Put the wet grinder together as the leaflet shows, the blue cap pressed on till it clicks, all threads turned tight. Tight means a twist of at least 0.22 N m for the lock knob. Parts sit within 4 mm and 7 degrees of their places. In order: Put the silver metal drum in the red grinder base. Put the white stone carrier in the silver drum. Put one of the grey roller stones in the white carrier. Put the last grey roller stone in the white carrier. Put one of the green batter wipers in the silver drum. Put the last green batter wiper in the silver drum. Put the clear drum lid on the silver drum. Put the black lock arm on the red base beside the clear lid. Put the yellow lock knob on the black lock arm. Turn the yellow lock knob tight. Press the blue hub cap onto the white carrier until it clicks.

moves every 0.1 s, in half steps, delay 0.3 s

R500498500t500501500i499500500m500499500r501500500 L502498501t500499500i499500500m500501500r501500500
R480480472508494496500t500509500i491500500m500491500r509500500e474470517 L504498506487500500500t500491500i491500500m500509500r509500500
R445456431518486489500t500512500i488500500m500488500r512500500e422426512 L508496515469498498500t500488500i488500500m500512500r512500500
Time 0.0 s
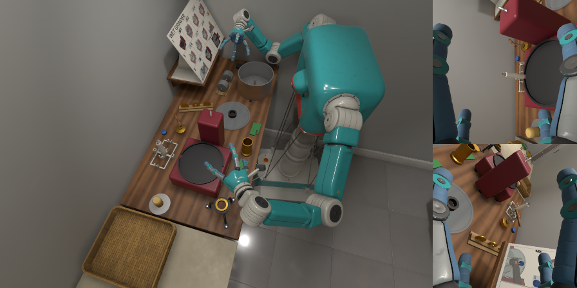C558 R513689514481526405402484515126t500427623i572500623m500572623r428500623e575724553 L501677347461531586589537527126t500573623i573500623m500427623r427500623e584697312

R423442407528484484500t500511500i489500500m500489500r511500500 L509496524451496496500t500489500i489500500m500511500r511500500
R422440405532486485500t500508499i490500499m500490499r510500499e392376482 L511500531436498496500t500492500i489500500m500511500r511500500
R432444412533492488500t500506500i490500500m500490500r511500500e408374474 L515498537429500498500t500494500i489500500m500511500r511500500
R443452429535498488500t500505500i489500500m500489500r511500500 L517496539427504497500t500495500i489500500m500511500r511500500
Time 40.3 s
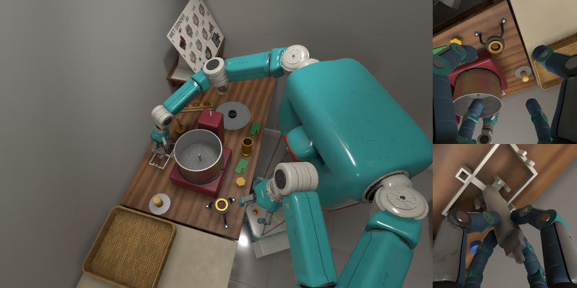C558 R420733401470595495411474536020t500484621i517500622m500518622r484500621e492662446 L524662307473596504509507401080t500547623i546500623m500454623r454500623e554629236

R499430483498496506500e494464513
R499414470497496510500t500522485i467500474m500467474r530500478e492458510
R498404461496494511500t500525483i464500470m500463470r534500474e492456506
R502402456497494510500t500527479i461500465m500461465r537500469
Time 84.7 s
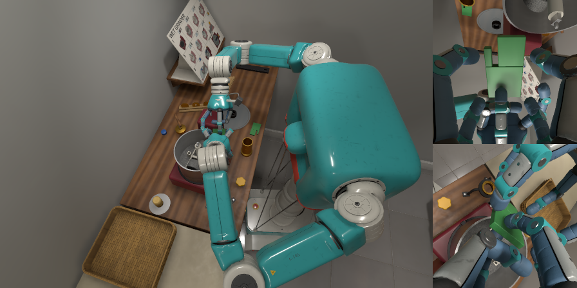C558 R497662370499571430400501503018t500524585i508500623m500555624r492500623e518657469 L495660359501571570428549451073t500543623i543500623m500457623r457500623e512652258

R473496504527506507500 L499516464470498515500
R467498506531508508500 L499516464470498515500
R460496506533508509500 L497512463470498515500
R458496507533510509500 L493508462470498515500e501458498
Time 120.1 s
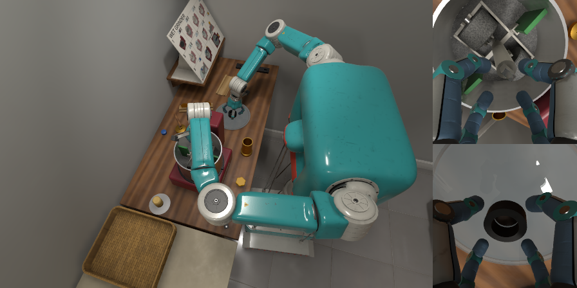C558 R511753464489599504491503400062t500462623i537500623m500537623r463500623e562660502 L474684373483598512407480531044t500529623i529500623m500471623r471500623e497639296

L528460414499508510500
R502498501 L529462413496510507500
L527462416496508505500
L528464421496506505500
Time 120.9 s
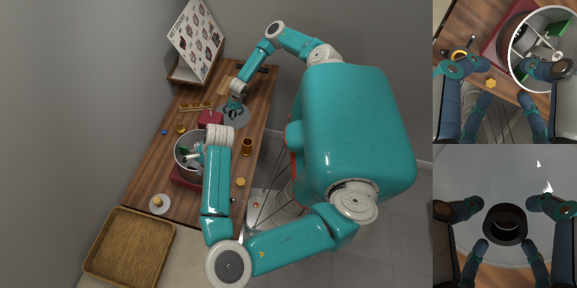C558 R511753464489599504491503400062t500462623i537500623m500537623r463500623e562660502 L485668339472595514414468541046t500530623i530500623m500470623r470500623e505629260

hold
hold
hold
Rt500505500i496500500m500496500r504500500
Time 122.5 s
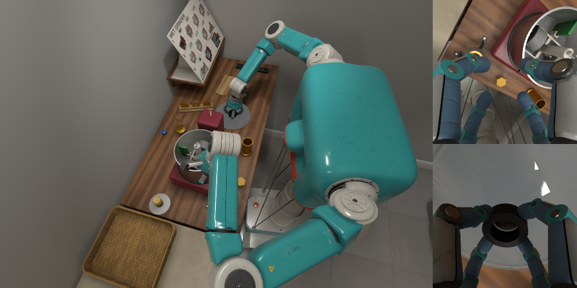C558 R511753464490599505490503401040t500475622i526500622m500528622r473500622e562660502 L486666335471595513415468542046t500530623i530500623m500470623r470500623e506628257

R503408499506498515500
R504398499506500515500
R503394497504500514500
R501392492503500509500
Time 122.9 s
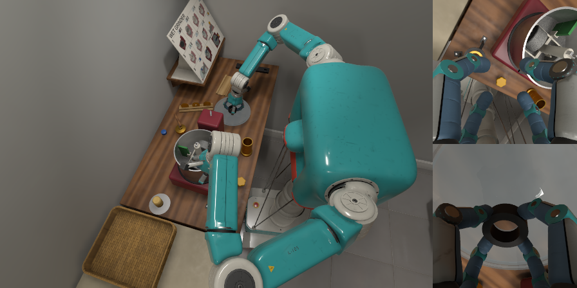C558 R511739464483598507491505401040t500475621i526500622m500528622r473500622e566652505 L486666335471595513415468542046t500530623i530500623m500470623r470500623e506628257

R497394489
R495396482499500502500
R494396475497500501500
R491398470
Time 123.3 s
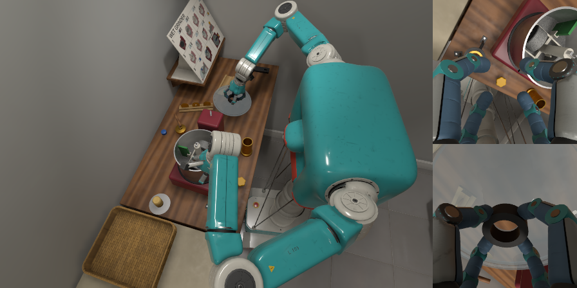C558 R510716463476597510490507401040t500475621i526500622m500528622r473500622e570639507 L486666335471595513415468542046t500530623i530500623m500470623r470500623e506628257

R489404463498500499500
R484408453496500501500e467468485
R479414443496498501500
R475422435496498501500
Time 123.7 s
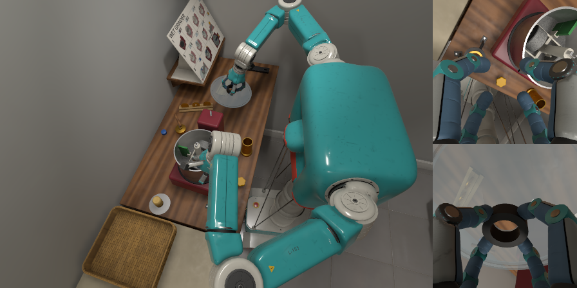C558 R508694456476597508490506401040t500475621i526500622m500528622r473500622e568631506 L486666335471595513415468542046t500530623i530500623m500470623r470500623e506628257

R473430428493500502500
R469440420493500502500
R466450417493500502500
R464460410493500502500
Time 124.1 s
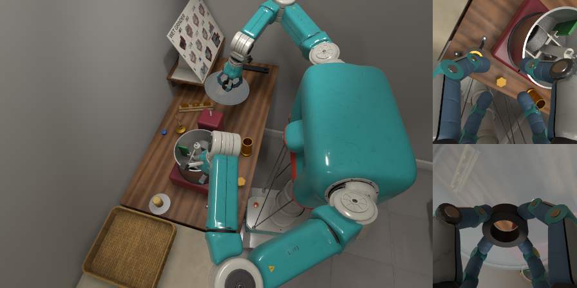C558 R503678442475597504491502400040t500475621i526500622m500528622r473500622e556627500 L486666335471595513415468542046t500530623i530500623m500470623r470500623e506628257

R461470407493498502500
R461482407495498503500
R460492405493500502500
R459502407493500502500
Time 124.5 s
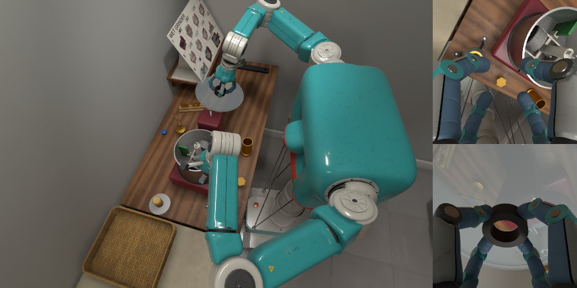C558 R494669423474597499491497400040t500475621i526500622m500528622r473500622e539626488 L486666335471595513415468542046t500530623i530500623m500470623r470500623e506628257

R458510409495498503500
R458516409496498499500
R460522411501500492500e452508409
R458530410507502485500e455504393
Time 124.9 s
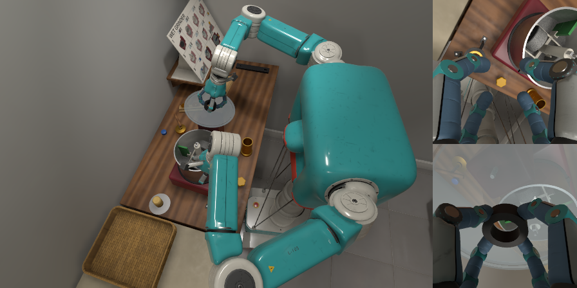C558 R485670402473596495492493401040t500475621i526500622m500528622r473500622e524628472 L486666335471595513415468542046t500530623i530500623m500470623r470500623e506628257

R460536417512502483500
R469542435514500483500
R479546455511500487500t500530481i458501468m500456466r543501468
R490550480506500494500
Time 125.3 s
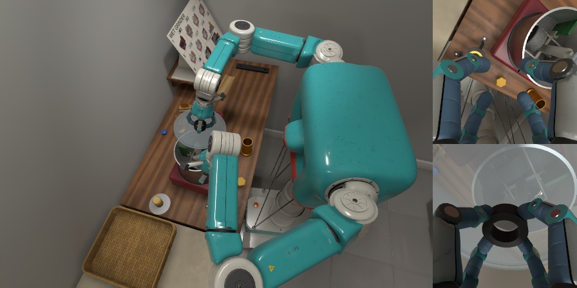C558 R474678381485599501491500400040t500475621i526500622m500528622r473500622e515630449 L486667335471595513415468542046t500530623i530500623m500470623r470500623e506628257

R499548496
R502528501
hold
hold
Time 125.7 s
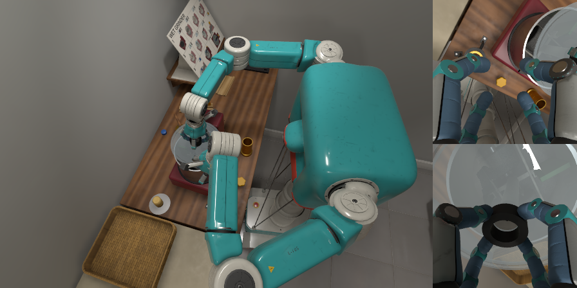C558 R472688377490599506491505401040t500475621i526500622m500528622r473500622e513635438 L486666335471595513415468542046t500530623i530500623m500470623r470500623e506628257

hold
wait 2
R502496501
hold
R502496501
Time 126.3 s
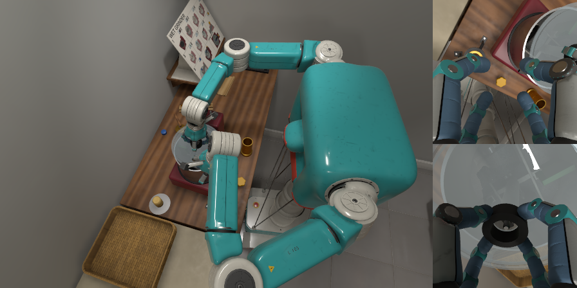C558 R472690377489599506491505401040t500475621i526500622m500528622r473500622e513636438 L486666335471595513415468542046t500530623i530500623m500470623r470500623e506628257

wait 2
R503508499497502497500
R503520499495502496500
R503526499
R503528499498500499500
R503526499
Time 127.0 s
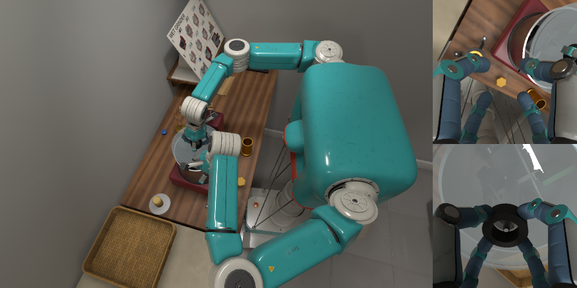C558 R472692377491600504490503401040t500475621i526500622m500528622r473500622e513638438 L486666335471595514415468542046t500530623i530500623m500470623r470500623e506628257

R503522499
R502512501
hold
R502498501
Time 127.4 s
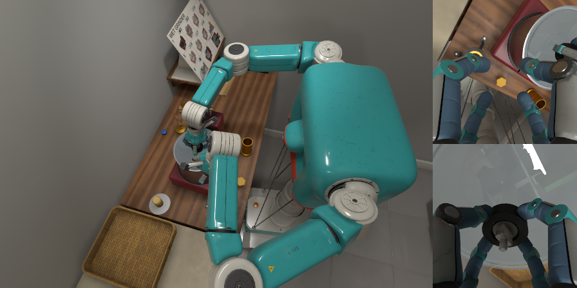C558 R472699377491600503490502401040t500475621i526500622m500528622r473500622e513642438 L486666335471595514415468542046t500530623i530500623m500470623r470500623e506628257

hold
Rt500524488i465501479m500464478r535501479
Rt500509497i486500495m500486495r514500495
Rt500499500i501500500m500501500r500500501
Rt500498500i502500500m500502500r498500500
R502500501t500497500i502500500m500502500r498500500
Rt500497500i503500500m500503500r497500500
R502494501t500488500i512500500m500511500r489500500
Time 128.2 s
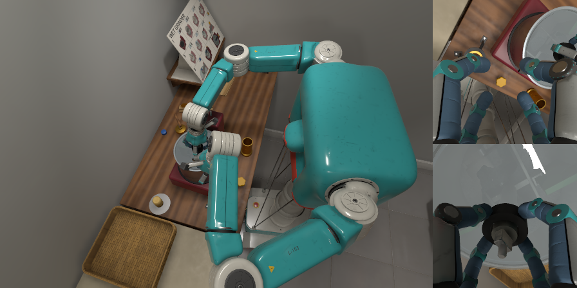C558 R472699377491600503490502401045t500472622i529500622m500530622r471500623e513642439 L486666335471595514415468542046t500530623i530500623m500470623r470500623e506628257

R504472499t500489501i511500501
R507446498m500507501
R510432501496500501500
R514426509490500499500e505464531 Le501500498
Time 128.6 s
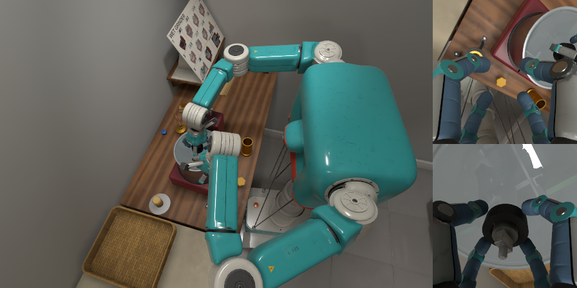C558 R472697377491600503490502401062t500463622i537500622m500538623r463500623e513641439 L486666335472595513415468542046t500530623i530500623m500470623r470500623e506628257

R524424531482504498500t500499500r499500501e511470563
R535424554476506496500e521480591
R543438573480506496500e529484598
R544454584489508496500e536490596
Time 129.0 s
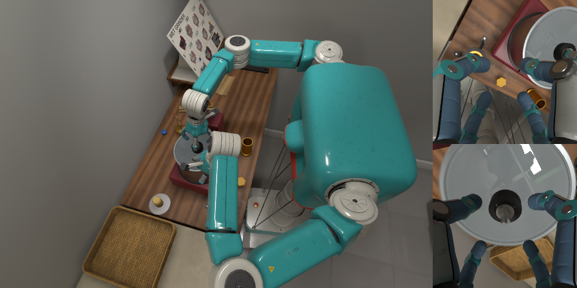C558 R475682380492600495489494401068t500460623i540500623m500541623r459500623e514634446 L486666335472595514415468542046t500530623i530500623m500470623r470500623e506628257

R543474588497508497500
R542488591503510497500
R542504596508512496500
R540514597509512497500
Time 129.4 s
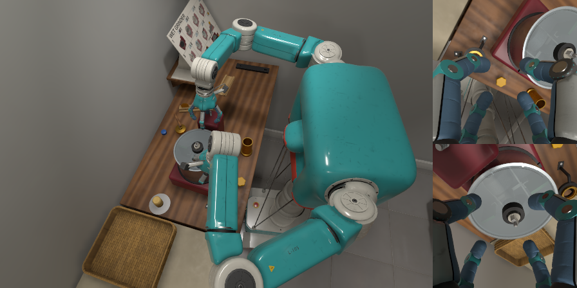C558 R484672397493599486483485403068t500459623i541500623m500541623r459500623e521632467 L486666335471595514415468542046t500530623i530500623m500470623r470500623e507628257

R538524595508512496500
R537530592508514496500
R538534590508514496500
R536536588509514497500
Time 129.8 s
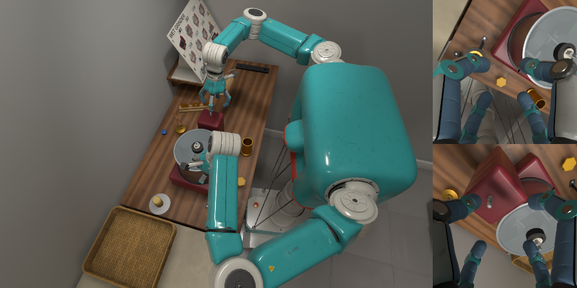C558 R493675418494599492474491404068t500459623i541500623m500541623r459500623e533633484 L486666335472595514415468542046t500530623i530500623m500470623r470500623e506628257

R535540587509516497500e567498552
R535542587507516498500
R537542586507516498500
R539544586509516497500
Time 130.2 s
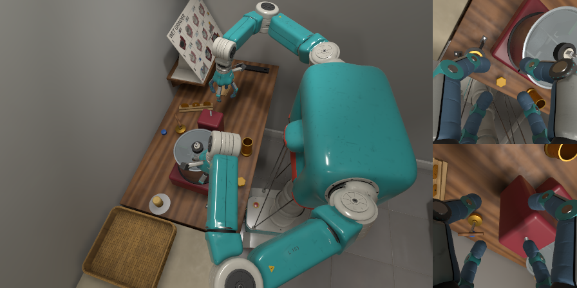C558 R501684438496600498463497407068t500459623i541500623m500541623r459500623e547634496 L486666335472595514415468542046t500530623i530500623m500470623r470500623e506628257

R540544585509516497500
R540544585507518498500
R540544583507516498500
R540544585509516499500
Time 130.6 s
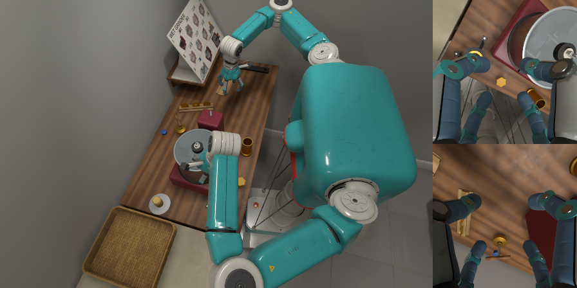C558 R509694457498600505452503413068t500459623i541500623m500541623r459500623e562633504 L486666335471595514415468542046t500530623i530500623m500470623r470500623e506628257

R540542585509518499500
R542542583509518497500
R544542584509516497500
R544540584507516498500
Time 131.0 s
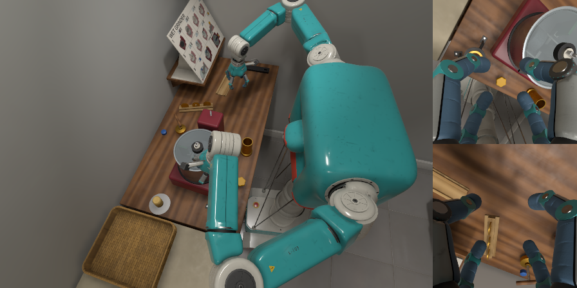C558 R517704476501599510441509420068t500459623i541500623m500541623r459500623e576631508 L486666335471595514415468542046t500530623i530500623m500470623r470500623e506628257

R544538584507518498500
R546540585509516499500
R546538585509516499500
R545536586509516499500
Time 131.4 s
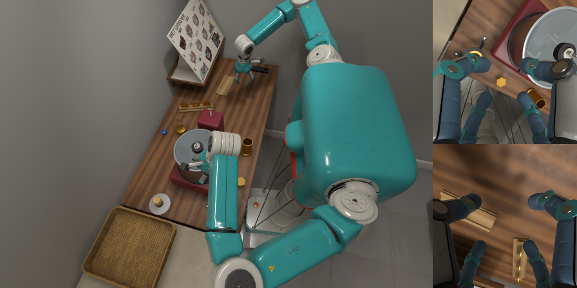C558 R527713495505599516431515429068t500459623i541500623m500541623r459500623e586628509 L486666335471595514415468542046t500530623i530500623m500470623r470500623e506628257

R545534586507514498500
R547534587507514498500
R546532585509514499500
R547530587509514499500
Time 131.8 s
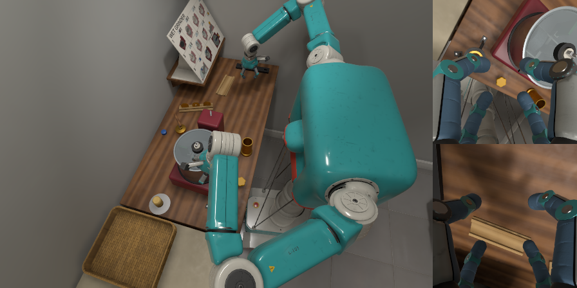C558 R537722514508597521424520438068t500459623i541500623m500541623r459500623e591627509 L486666335471595514415468542046t500530623i530500623m500470623r470500623e506628257

R547528587505512504500
R547528587501510509500
R548526585495508515500
R545524582491506520500
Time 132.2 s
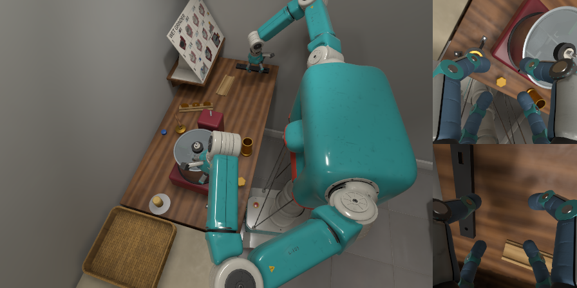C558 R547729533510596525418522448068t500459623i541500623m500541623r459500623e593628509 L486666335471595514415468542046t500530623i530500623m500470623r470500623e506628257

R538518571491504522500
R527512553493502521500
R515504530
R506500508499500504500
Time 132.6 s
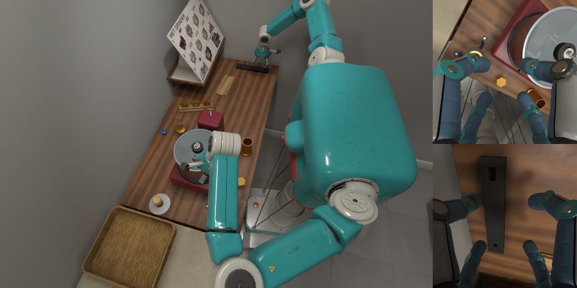C558 R556735550498598519413508451068t500459623i541500623m500541623r459500623e596629509 L486666336471595514415468542046t500530623i530500623m500470623r470500623e507628257

hold
hold
hold
hold
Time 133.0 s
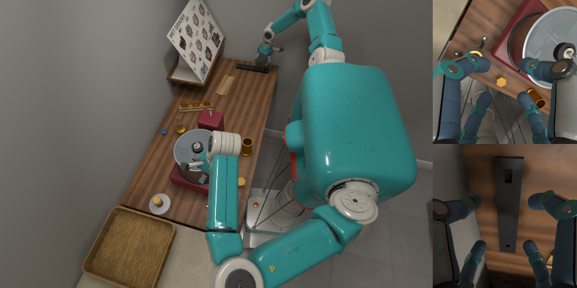C558 R558736554493598518413503451068t500459623i541500623m500541623r459500623e597630509 L486666335471595513415468542046t500530623i530500623m500470623r470500623e506628257

R501498498
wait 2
R498516506493500496500
R494536511484500492500e468552506
R491548514478500491500e461570504
R491546516480500491500
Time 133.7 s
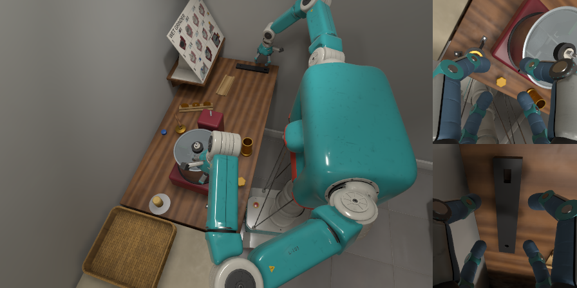C558 R558737555494599516413503451068t500459623i541500623m500541623r459500623e596632510 L486666335471595514415468542046t500530623i530500623m500470623r470500623e506628257

R498544508485500493500
R499540504492500498500
R501536503
R502532501
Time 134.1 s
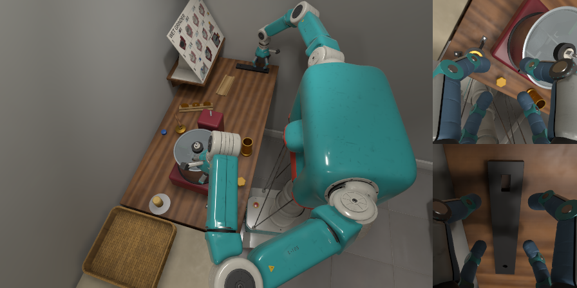C558 R556749557501600501413501451068t500459623i541500623m500541623r459500623e588648510 L486666335471595514415468542046t500530623i530500623m500470623r470500623e506628257

R500518500
hold
hold
hold
